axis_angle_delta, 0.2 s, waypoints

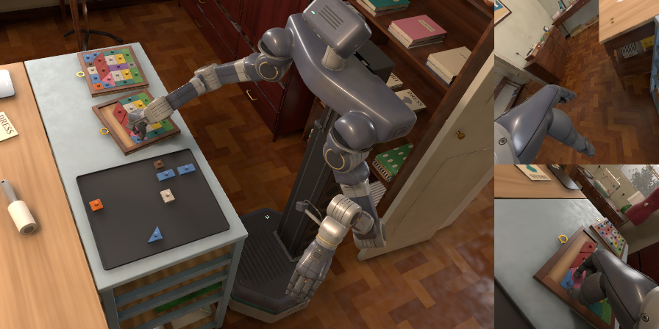R 512 -354 49, 0 0 -100, 30 -96 0, 11, tips 15 28 125, 15 64 126, 6 45 66, -10 41 59, -22 41 53. L 310 420 170, 0 0 -100, -87 -50 0, 96, tips 15 12 123, 21 -106 124, 4 -106 125, -13 -107 122, -28 -104 102. Base. Camera 848 786 1296, -39 -52 -75, -88 46 14

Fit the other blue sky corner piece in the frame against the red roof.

right position: 0.3 1.3 1.8; rotation: -0.17 0.11 0.98 0.2; gripper: 1.1; thumb: 0.0 -0.1 0.0; index: 0.0 0.3 0.0; middle: 0.0 -0.2 0.5; ring: 0.0 0.0 0.4; little: 0.0 0.0 0.3
left position: 0.0 0.0 0.0
base: 0.0 0.0 0.0
